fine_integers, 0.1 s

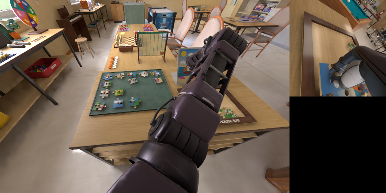R 12 -669 60, 0 0 -100, -100 8 0, 4, tips 12 29 104, 20 43 105, 5 48 105, -8 34 51, -18 34 46. Base. Head -60 48. Camera 88 -72 509, 34 -58 -74, -87 -50 0
1239,-66897,5973,21320,-23040,-19,364,1223,2907,10435,2049,4286,10544,493,4775,10524,-796,3402,5140,-1787,3414,4591,0,0,0,-10473,8364

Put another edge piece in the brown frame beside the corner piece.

1286,-66825,5397,21369,-22849,-1,0,1281,3476,10269,1982,4086,10473,558,4498,10439,-801,3405,5137,-1755,3368,4628,10,-10,-2,-10470,8364
